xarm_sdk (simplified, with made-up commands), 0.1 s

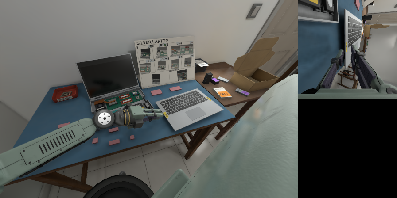R 447 -275 49, -21 -90 -39, -8 -38 92, 20. Base. Head -38 44. Camera 221 -50 462, 57 -44 -69, -61 -79 0
arm.set_servo_cartesian([446.6, -274.9, 49.4, 112.8, 0.3, -13.4])
arm.set_gripper_position(140)
base.move(0.0, 0.0, 0.0)
head.move(-37.7, 43.8)

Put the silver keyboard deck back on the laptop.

arm.set_servo_cartesian([445.3, -281.5, 44.4, 112.2, 0.1, -13.4])
